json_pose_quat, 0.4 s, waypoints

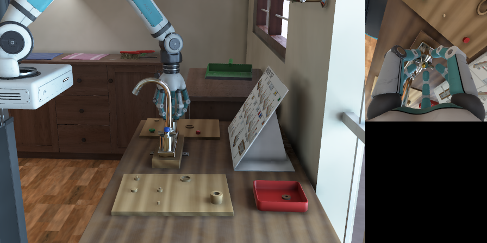R 514 222 923, 0 0 -100, 96 -29 0, 48, tips 0 -32 147, 30 -10 147, 19 26 147, -19 26 147, -31 -10 147. Base. Camera 678 -1242 1352, -8 95 -30, 100 8 0
{"arm": {"position": [0.514, 0.222, 0.923], "rotation": [0.000, -0.803, -0.597, 0.000], "gripper": 0.048, "thumb": [0.000, -0.032, 0.147], "index": [0.030, -0.010, 0.147], "middle": [0.019, 0.026, 0.147], "ring": [-0.019, 0.026, 0.147], "little": [-0.031, -0.010, 0.147]}, "base": [0.000, 0.000, 0.000]}

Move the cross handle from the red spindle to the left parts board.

{"arm": {"position": [0.514, 0.222, 0.914], "rotation": [0.000, -0.805, -0.593, 0.000], "index": [0.031, -0.010, 0.147], "middle": [0.019, 0.025, 0.147], "little": [-0.030, -0.010, 0.147]}}
